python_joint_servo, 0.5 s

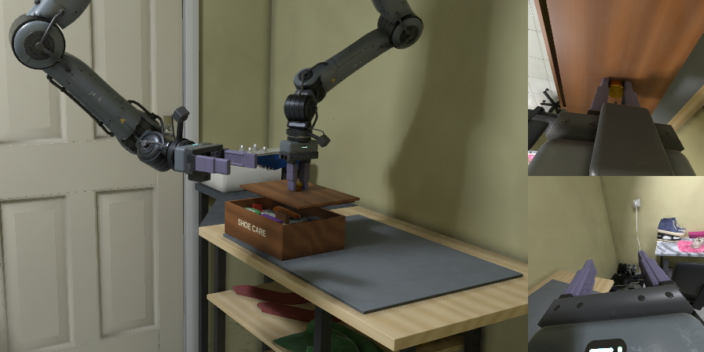R joints -17 40 -81 95 69 26 -151, 211 -130 302, 91 42 0, 42 -91 0, 76. L joints -22 52 -98 106 45 -46 -118, -135 241 157, 0 0 -100, -3 100 0, 27. Torso joints 772. Base. Camera 1313 -727 528, -84 50 -20, 51 86 2
right.servo_j([-0.289, 0.702, -1.421, 1.651, 1.203, 0.460, -2.635])
right.gripper.move(0.076)
left.servo_j([-0.391, 0.915, -1.717, 1.841, 0.779, -0.809, -2.057])
left.gripper.move(0.027)
torso.move(0.772)
base.move(0.000, 0.000, 0.000)

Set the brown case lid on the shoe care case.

left.servo_j([-0.377, 0.788, -1.741, 1.772, 0.825, -0.859, -2.085])
left.gripper.move(0.014)
